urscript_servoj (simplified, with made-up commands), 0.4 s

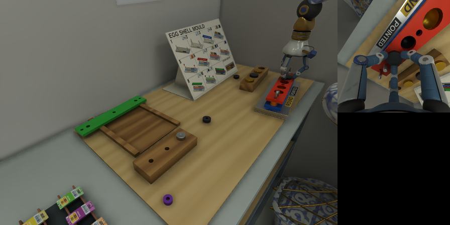R joints -5 17 -14 134 8 29 -32, 379 -39 85, 0 0 -100, 95 30 0, 33, tips 0 -24 146, 22 13 146, -21 13 146. Torso joints 549. Base. Camera 204 861 425, 60 -58 -55, -72 -69 -5
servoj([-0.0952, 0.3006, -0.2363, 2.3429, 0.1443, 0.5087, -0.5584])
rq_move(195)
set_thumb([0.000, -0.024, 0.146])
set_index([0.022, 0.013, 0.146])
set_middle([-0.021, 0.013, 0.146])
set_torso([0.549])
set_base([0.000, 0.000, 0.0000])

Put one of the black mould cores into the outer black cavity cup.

servoj([-0.0946, 0.3012, -0.2357, 2.3433, 0.1448, 0.5072, -0.5592])
rq_move(180)
set_thumb([0.000, -0.028, 0.147])
set_index([0.025, 0.015, 0.147])
set_middle([-0.024, 0.016, 0.147])
set_base([0.000, 0.000, 0.0001])
